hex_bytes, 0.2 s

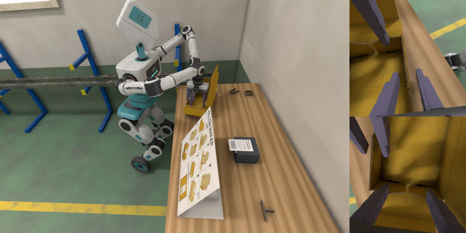R 102 740 967, -1 100 0, 93 0 -38, 77. L 59 765 1069, -18 87 -47, -93 1 37, 34. Base. Camera 820, -4 65 76, 100 7 0

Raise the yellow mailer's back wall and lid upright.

800800800800800800655800806747800800800BB5800800800
